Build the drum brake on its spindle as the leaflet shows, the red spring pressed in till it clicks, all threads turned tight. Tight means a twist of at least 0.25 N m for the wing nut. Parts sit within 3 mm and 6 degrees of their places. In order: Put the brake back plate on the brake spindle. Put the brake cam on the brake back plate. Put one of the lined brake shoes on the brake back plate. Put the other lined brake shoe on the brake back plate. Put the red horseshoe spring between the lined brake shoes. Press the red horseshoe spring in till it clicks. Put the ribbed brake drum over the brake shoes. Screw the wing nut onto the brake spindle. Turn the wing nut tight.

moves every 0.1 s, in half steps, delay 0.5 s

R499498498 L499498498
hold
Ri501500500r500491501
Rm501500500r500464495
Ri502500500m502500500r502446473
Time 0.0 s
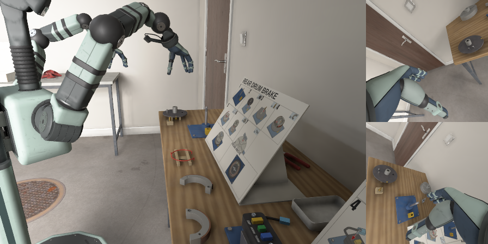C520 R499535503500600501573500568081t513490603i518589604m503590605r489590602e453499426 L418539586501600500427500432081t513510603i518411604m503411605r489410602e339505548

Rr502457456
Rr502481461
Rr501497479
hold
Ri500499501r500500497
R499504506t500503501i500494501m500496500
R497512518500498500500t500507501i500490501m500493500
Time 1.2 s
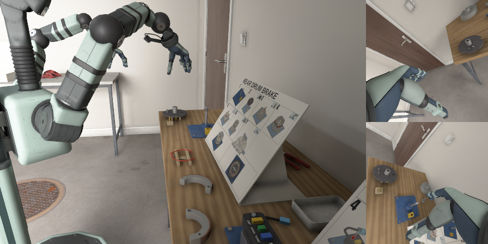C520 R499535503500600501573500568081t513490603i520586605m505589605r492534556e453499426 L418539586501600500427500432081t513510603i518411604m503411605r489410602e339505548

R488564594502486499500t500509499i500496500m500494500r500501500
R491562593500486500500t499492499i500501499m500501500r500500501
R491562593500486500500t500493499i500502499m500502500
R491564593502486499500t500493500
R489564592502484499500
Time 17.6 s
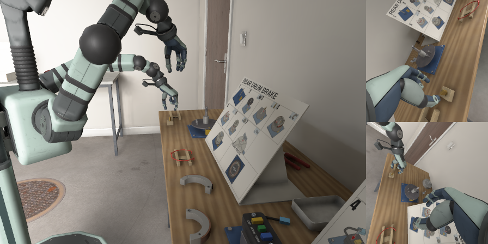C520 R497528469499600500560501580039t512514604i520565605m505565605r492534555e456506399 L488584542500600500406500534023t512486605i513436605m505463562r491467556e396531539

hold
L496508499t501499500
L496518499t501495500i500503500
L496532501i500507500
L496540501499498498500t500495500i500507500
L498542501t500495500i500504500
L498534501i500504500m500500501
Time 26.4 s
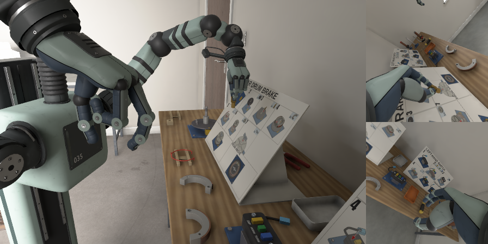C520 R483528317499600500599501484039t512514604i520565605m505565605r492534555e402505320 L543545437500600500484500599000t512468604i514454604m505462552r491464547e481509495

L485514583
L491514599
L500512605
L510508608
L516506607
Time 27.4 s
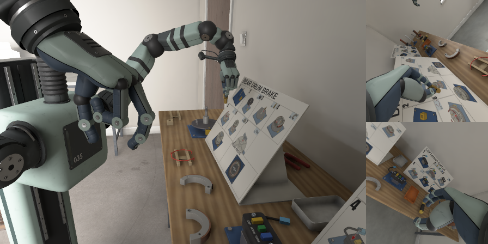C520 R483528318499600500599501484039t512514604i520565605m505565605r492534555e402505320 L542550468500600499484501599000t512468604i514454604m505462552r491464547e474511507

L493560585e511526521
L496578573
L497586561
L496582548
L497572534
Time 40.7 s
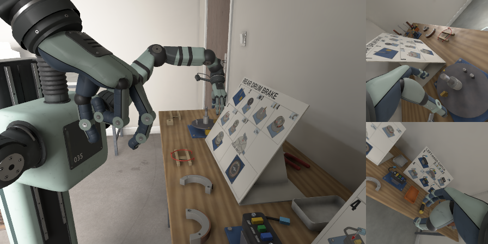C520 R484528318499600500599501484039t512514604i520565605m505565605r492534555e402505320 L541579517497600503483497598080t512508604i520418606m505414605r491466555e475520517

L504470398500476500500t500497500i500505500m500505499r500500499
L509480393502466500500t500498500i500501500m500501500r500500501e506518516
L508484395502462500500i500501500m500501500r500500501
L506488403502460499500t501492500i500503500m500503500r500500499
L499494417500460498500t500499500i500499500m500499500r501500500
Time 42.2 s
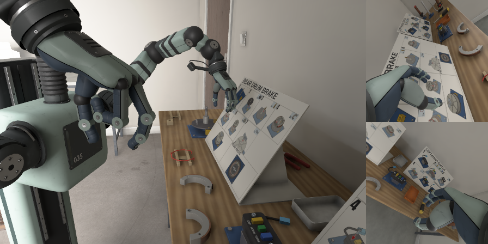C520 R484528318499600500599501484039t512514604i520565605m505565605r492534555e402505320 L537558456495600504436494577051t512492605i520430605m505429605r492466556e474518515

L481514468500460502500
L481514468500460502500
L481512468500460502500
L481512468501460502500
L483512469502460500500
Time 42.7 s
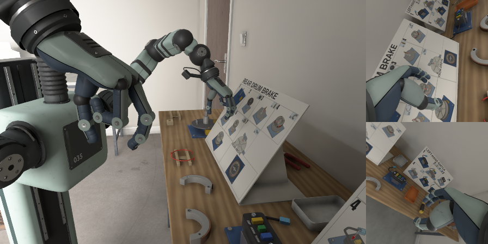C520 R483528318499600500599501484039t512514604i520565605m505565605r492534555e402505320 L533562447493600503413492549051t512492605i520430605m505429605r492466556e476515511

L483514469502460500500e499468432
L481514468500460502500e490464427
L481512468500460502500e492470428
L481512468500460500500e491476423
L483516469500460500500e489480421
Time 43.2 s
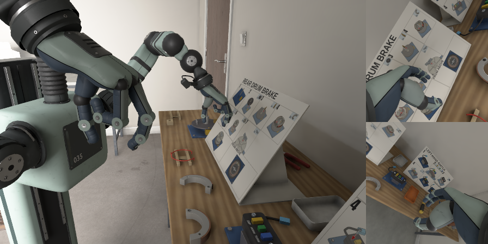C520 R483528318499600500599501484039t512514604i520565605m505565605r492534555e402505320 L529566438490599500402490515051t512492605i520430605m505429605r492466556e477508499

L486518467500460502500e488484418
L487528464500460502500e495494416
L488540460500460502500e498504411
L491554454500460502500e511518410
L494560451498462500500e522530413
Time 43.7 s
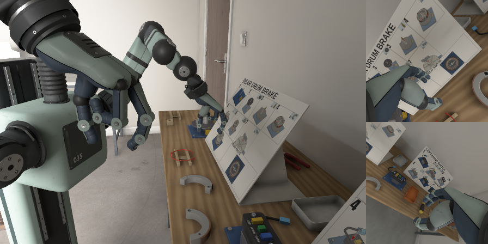C520 R483528317499600500599501484039t512514604i520565605m505565605r492534555e402505320 L525569430489599497402489483051t512492605i520430605m505429605r492466556e475500481

L496556458498470500500e517530424
L498544468500478500500e505522439
L498524485500486500500e501512463
L497508495e502506486
Le500502498
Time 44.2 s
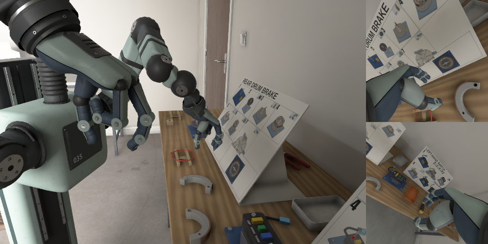C520 R483528317500600500599501484039t512514604i520565605m505565605r492534555e402506320 L521579418489599493417487446051t512492605i520430605m505429605r492466556e474499458

hold
L500498502
hold
hold
hold
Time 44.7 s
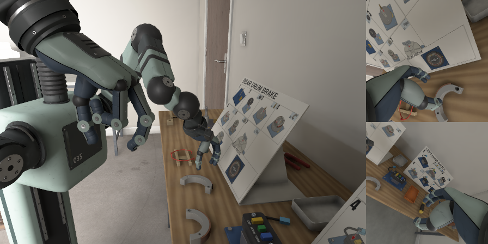C520 R483528317499600501599501484039t512514604i520565605m505565605r492534555e402505320 L521588411490599491428486432051t512492605i520430605m505429605r492466556e476504445

hold
hold
L499500504
L500500506
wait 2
L498500501
hold
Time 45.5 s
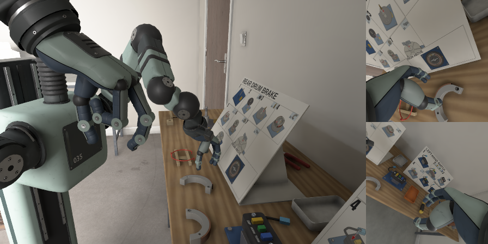C520 R483528317499600501599501484039t512514604i520565605m505565605r492534555e402505320 L521589411490599491428486432051t512492605i520430605m505429605r492466556e476504445

L498504501t500497500i500504500m500503500
L497512503498498500500t500493500i500507500m500507500
L495526503t500490500i500505500m500510500
L493538502498498501500t500496500i500505500m500505500
L496542501t500496500i500505500m500504500
L498540501t500499500i500501500m500501500
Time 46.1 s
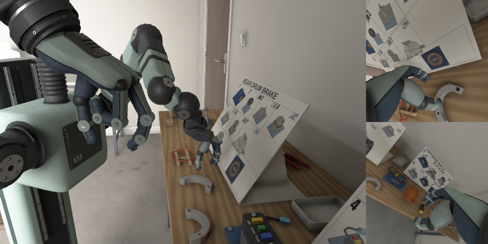C520 R483528317499600501599501484039t512514604i520565605m505565605r492534555e402505320 L521589411490599491428486432051t512492605i520430605m505429605r492466556e476504445

L497530503t501493499i500502500m500503500r500500499
L497520503t500498500m500501500r500500499
L498510501t500496499i500503500m500502500
L498504501t500501500i500501500m500500501r500500501
Lt500501500r500500501
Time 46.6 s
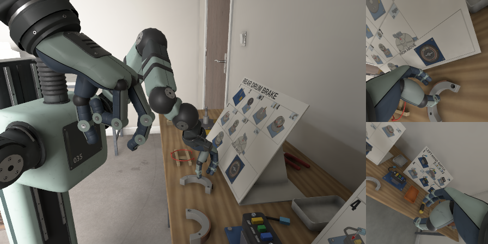C520 R483528317499600501599501484039t512514604i520565605m505565605r492534555e402505320 L520597411489599489429485431033t512484605i520438605m505438605r492466556e480507445

hold
Lm500500499
L500500502t500497500i500503500m500504499
Lt500495500i500505500m500506500
Lm500504500
Lt500496500i500505500m500505500
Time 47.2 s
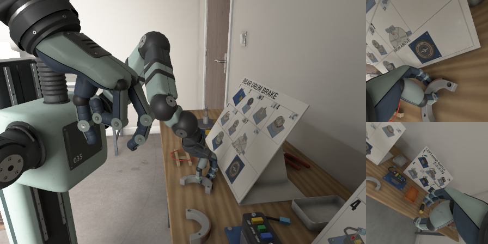C520 R483528317500600501599501484039t512514604i520565605m505565605r492534555e402505320 L520601411490599490429485431029t513481604i520440605m505440606r492466556e482509444

Lt500496500i500505500m500505500
Lt500501500i500505500m500505500
Lm500500499
Lt500492498i500503499m500503498r500500499
Lt501482495i499505498m500506497r500500497
Lt502476492i499508497m499509497
Lt502479492m499509496
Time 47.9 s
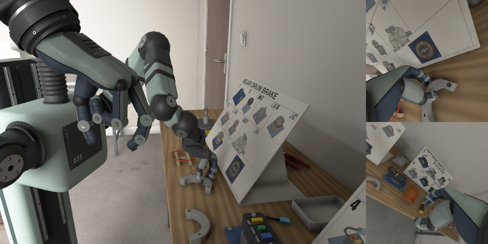C520 R483528317499600501599501484039t512514604i520565605m505565605r492534555e402505320 L520601411489599489429485431017t513476605i520447605m505447605r492466556e482509444

Li498510497m499511496r500500498
Lt502480493i498510496r500500498
Li498511496r500500498
hold
L498494501r500500498
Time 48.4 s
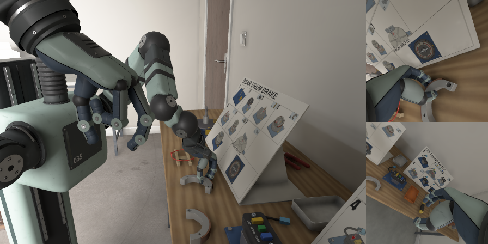C520 R483528317499600501599501484039t512514604i520565605m505565605r492534555e402505320 L520601411489599489429485431014t513474604i520448605m505448605r492466553e482509443

L498488501
L497476503500504500500
L497464505500512500500m500510495r500499498
L493458504500520500500
L490458506500530500500
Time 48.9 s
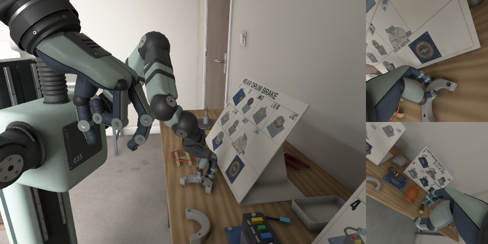C520 R483528317499600500599501484039t512514604i520565605m505565605r492534555e402505320 L520601411490599490429485431013t513474604i519449605m505449605r492466551e482509443

L490460508502536500500
L491460510502538500500r500499499
L497462514500538500500
L501462519500538500500
L504462524500540502500
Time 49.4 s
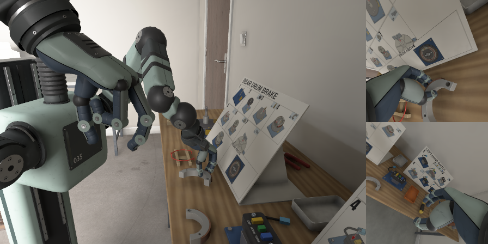C520 R483528317499600501599501484039t512514604i520565605m505565605r492534555e402505320 L519596411489599490425485435013t513474604i519449605m505449605r492465548e479505447

L508462527500540502500
L509464529500538500500
L510464527502538500500
L508464525502540500500
L508462525500540500500e505510567
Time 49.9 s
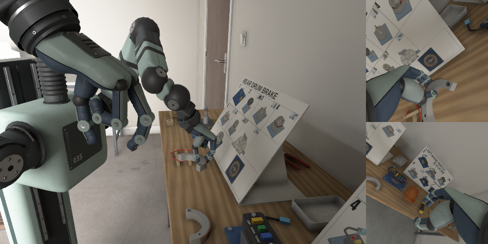C520 R483528317499600501599501484039t512514604i520565605m505565605r492534555e402505320 L518586413487599495408486463013t513475604i520449605m505449605r492464547e473498458

L508464527500540500500e520522575
L509466529500540500500e523526572
L509472531500538500500e518528567
L506478534500538500500e520536567
L504486540502538500500e522544568
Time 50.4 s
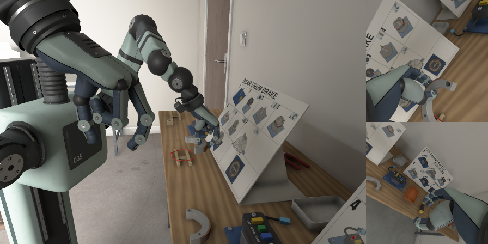C520 R483528317499600501599501484039t512514604i520565605m505565605r492534555e402505320 L520575421486599502401486501013t513475604i520449605m505449605r492464547e469496474

L506490543502540500500e515542564
L505494545500540500500e509540560
L505494547500540500500e508544558
L505494547500540500500
L507494547500538500500
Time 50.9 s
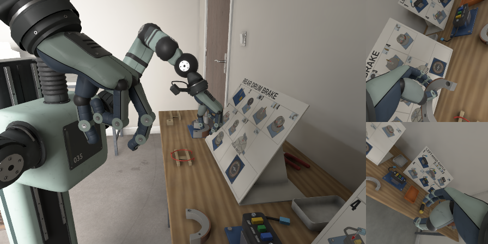C520 R483528317499600500599501484039t512514604i520565605m505565605r492534555e402506320 L523568429488599506407487535013t513475604i520449605m505449605r492464547e474503493

L507494547500538498500e499532537
L505494545500540498500e504536532
L504496549502540500500e501532527
L503496552502540500500
L503502561500540500500
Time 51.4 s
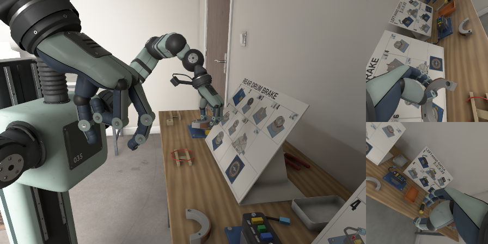C520 R484528318499600500599501485039t512514604i520565605m505565605r492534555e402506320 L525566441492599510426487566013t513475604i520449605m505449605r492464547e476514509

L500512572500540500500
L499522586500540500500
L498528597500540498500
L499530601500540498500
L496532602500540500500e487502509
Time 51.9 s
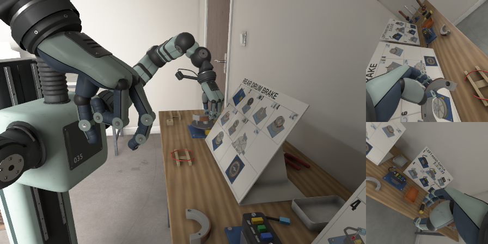C520 R484528318499600500599501484039t512514604i520565605m505565605r492534555e402506320 L527565454496599513453487588013t513475604i520449605m505449605r492464547e475522518

L497532600500540500500e486480497
L498530597500538500500e492466483
L499530586502532499500e500462475
L500532572502522499500e502468476
L499528551502514499500i499509497m499511495e503478482
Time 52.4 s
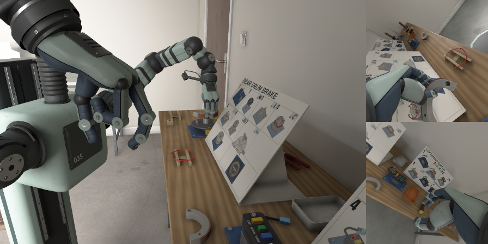C520 R484528318499600500599501484039t512514604i520565605m505565605r492534555e402506320 L527572476502599512487488598013t513475604i520449605m505449605r492464547e472530525

L500520531e502488490
L500512515e503494495
L499504506e501496496
L498500501500500500500e499498498
Le500498498
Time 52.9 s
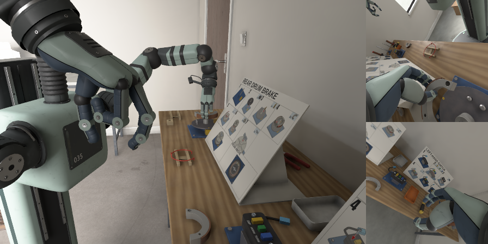C520 R484528318499600500599501484039t512514604i520565605m505565605r492534555e402506320 L527581500506599510517489598013t513475604i520449605m505449605r492464547e470523522

hold
hold
hold
hold
hold
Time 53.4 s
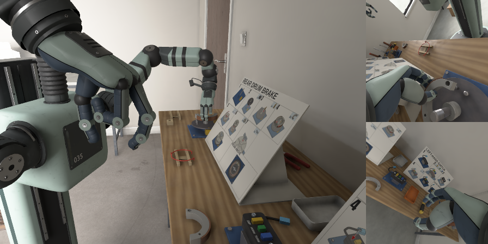C520 R484528318499600500599501485039t512514604i520565605m505565605r492534555e402506320 L528584505506599511519488597013t513474604i520449605m504449605r492464547e470522521

hold
L497498497
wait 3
L498500500499502498500
L498504501497504497500
L497506503497506497500
L497506503497506497500t501480493i498510497m500511494
L498508501499504498500
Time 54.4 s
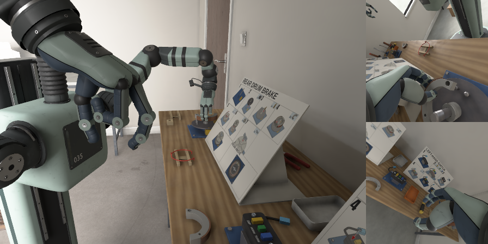C520 R484528318499600500599501484039t512514604i520565605m505565605r492534555e402505320 L528585504506599511519488597013t513474604i520449605m504449605r492464547e470522521

L498508501
L498510500
L498512500
L498514500500500502500
L498516500500498502500
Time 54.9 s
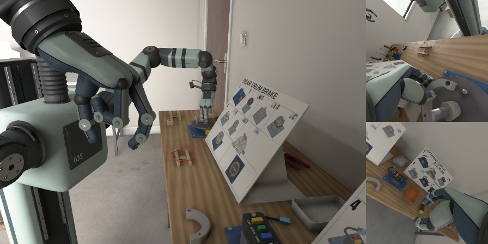C520 R484528318499600500599501484039t512514604i520565605m505565605r492534555e402505320 L528586505509599508523490597013t513474604i520449605m504449605r492464547e470523522

L500512500500494502500
L501508502500490500500
L501502502500490500500
L500498502500492500500
hold
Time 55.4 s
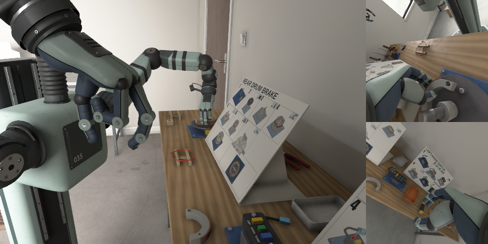C520 R484528318499600500599501484039t512514604i520565605m505565605r492534555e402505320 L528590505508599508524490597013t513475604i519449606m504450605r492464547e470524523

hold
hold
R511504499500496502500t500496500i500504500m500504500 Lt500490497i500505498m500506497
R528510497500490506500t500494500i500506500m500506500e525486517 Lt500499500i500501500m500501500
R551520494501486511500e544480528 L499496498t500501500i500499500m500499500
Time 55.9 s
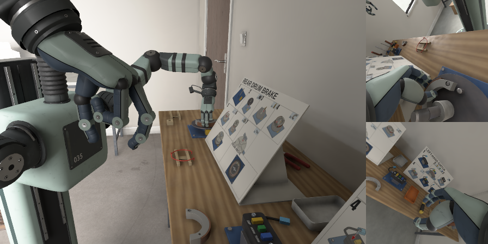C520 R484528318499600500599501484039t512514604i520565605m505565605r492534555e402505320 L528592506507599508516491598013t513475604i519449606m504450605r492464547e470527525

R566528498501484511500m500503500e563484528 L498496500
R571542512500486508500 L498494500t500500499i500499500m500499500
R567554529 L498494500t500501500i500499500m500499500
R552562546500500498500 L496488499t500504500i499495500m500495500
R537568559501506494500e523530473 L496482499t500504500i500495500r500501504e506496493
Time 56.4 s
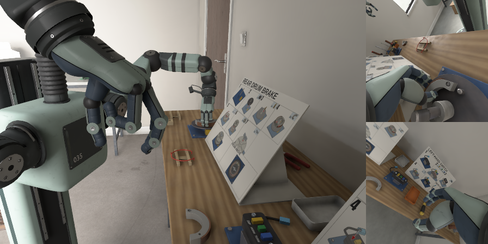C520 R488529317496600500599504489047t512510604i520569605m505569605r492534555e405504322 L528592506507599508516491598015t512476605i520448606m504449605r492464547e470527525

R524572566e522530472 L495466495t500502500m501496500e505488489
R519578571500500498500 L497452487r500501504e504478483
R514582574501494502500 L500436477t500499500r500501505
R512584573501492504500 L502430468m500499500
R511580571501492504500 L516428453500498500500e508450453
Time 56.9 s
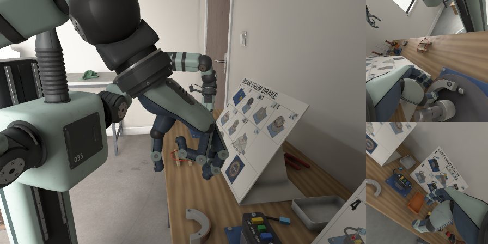C520 R505542325491600500600509496050t512508604i520571605m505571605r492534555e418504324 L528590506507599508516491598022t512479604i519445606m504445605r492464547e469526525

R512576567501492504500 L531432442500496500500
R514576566501494504500 L548438432500496500500r500500501
R520578567501494504500 L558442426500496500500
R525572564501494502500 L558448426500494502500
R523560553500494502500 L549452428498490500500
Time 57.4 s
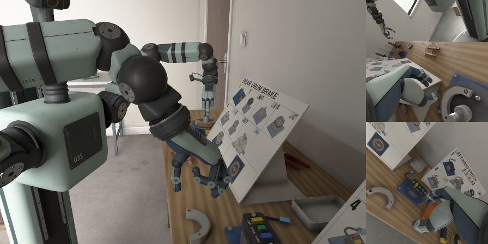C520 R509561342491600500600509497050t512508604i520571605m505571605r492534555e425510320 L529577502507599508516491598025t512480604i519442606m505442605r492466554e470520520

R517540537 L531462434498482500500
R509526523 L511470441498474500500
R501512513 L495482447498468500500
R499504504 L484488450498464500500
L481490454498462500500
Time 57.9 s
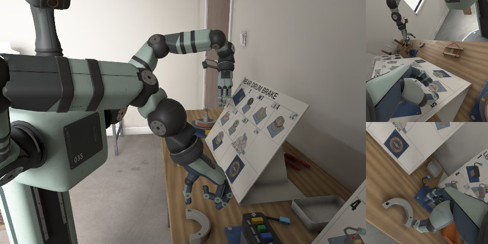C520 R515583361486599500599514504050t512508604i520571605m505571605r492534555e439514325 L543560482505599509512491599025t512480604i519442606m505442605r492466555e479511502

R498500500 L484490457496462499500
R498500500 L489492462496460499500
L495492470496460499500
L500492477496462499500
L503492482496462501500
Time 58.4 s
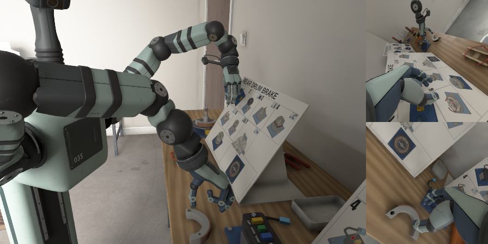C520 R518588366486599499599514504050t512508604i520571605m505571605r492534555e445516329 L545555469503600508489492599025t512480604i519442606m505442605r492466555e481513503

L497482487496460499500
L488468491496460499500
L474446497496462499500
L464428503498462500500
L458418504499462498500
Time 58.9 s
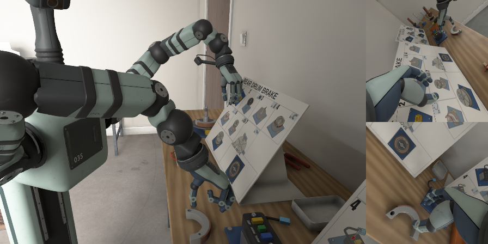C520 R518589366486599499599514505050t512508604i520571605m505571605r492534555e445516329 L544553460500600505452496587025t512480604i519442606m505442605r492466555e479518511

L457418506499462498500e452452477
L464430505498468500500
L472448505498478500500
L485472502498488500500
L496490501500496500500
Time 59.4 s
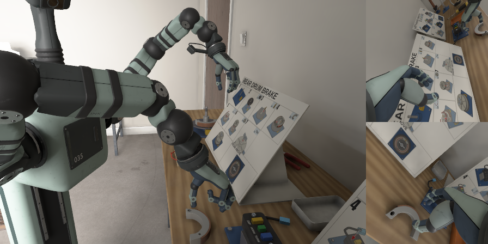C520 R518589366486599499599514505050t512508604i520571605m505571605r492534555e445516329 L539541459499600502424498565025t512480604i519442606m505442605r492466555e474514511

L498498500
hold
hold
hold
R497498497
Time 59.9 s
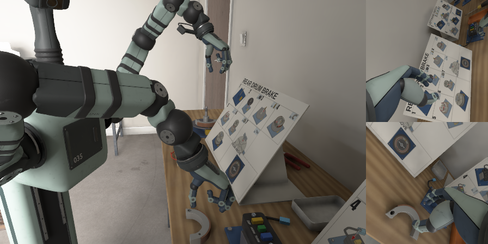C520 R518589366486599499599514505050t512508604i520571605m505571605r492534555e445516329 L532527460500600500412500548025t512480604i519442606m505442605r492466555e465505507

hold
R497498497
hold
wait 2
R498508500t500505500i500496500m500497500
R498520500502498500500t500506500i500494500m500493500
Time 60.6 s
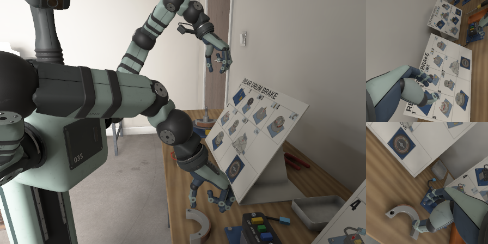C520 R518589365486599499599514504050t512508604i520571605m505571605r492534555e445516329 L532527460500600500412500548025t512480604i519442606m505442605r492466555e465505506

R496534499t500506500m500490500
R496542499500498500500t500505500i500495500m500495500
R498542500500498500500t500504500i500495500m500496500
R498536501t500504500
R498524501t500499500i500501500m500499500
R498514500t500505499i500499500m500497499r500500499
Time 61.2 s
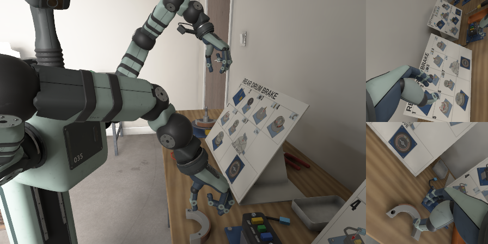C520 R518590365486599499599514505044t512511604i520568605m505568605r492534555e446517328 L532527460500600500412500548025t512480604i519442606m505442605r492466555e465505506

R498506500t500501500m500499500r500500501
R498502500t500502500i500499500m500499500r500500501
Rt501508499i500496500m500496499r500500499
Rt500499500i500501500m500501500r500500499
Rt500504500i500498500m500498500
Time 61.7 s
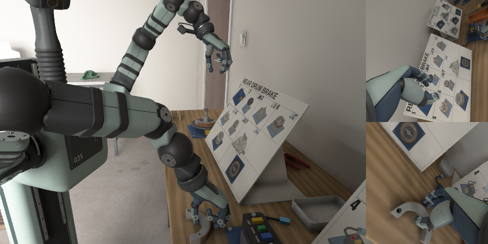C520 R517600365486599500599514506032t513517604i520562605m505561605r492534555e449521327 L532527460500600500412500548025t512480604i519442606m505442605r492466555e465505506

Rt500510498i499495499m500495499r500500498
Rt501518495i499491498m500490497
Rt502517494i499491498m500491497r500500497
Rt501514495i499492498m500491497
Rr500500498
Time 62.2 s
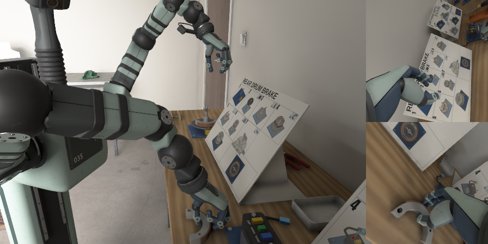C520 R517601365486599500599514506025t513521604i520560605m505558605r492534555e449521327 L532527460500600500412500548025t512480604i519442606m505442605r492466555e465505506

Rt501514495i499492498m499490497r500500498
Rt501515495r500500498
Rr500500498
hold
hold
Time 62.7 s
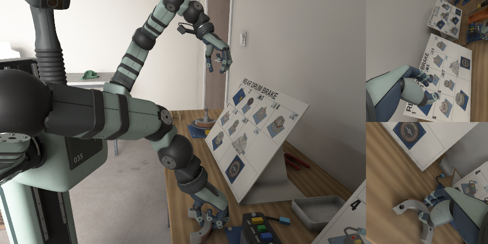C520 R517601365486599500599514506014t513528603i519555604m505554604r492534552e449521327 L532527460500600500412500548025t512480604i519442606m505442605r492466555e465505506

R496492499t501516494i500492498r500501499
R496482499500498500500
R497466503500492498500
R496452507500486498500
R493444511500478500500r500501499
R490442514500472500500
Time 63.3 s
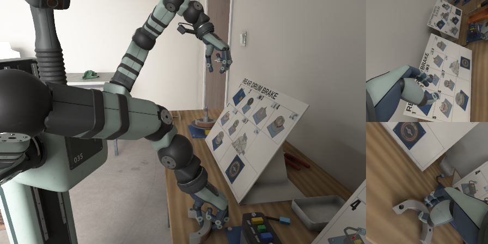C520 R517601365486599500599514506013t513528603i519554604m504553605r492534549e449521327 L532527460500600500412500548025t512480604i519442606m505442605r492466555e465505506

R486448521500468500500
R481458532498464500500
R477472542498462500500
R473484551500464500500
R469494556500464500500
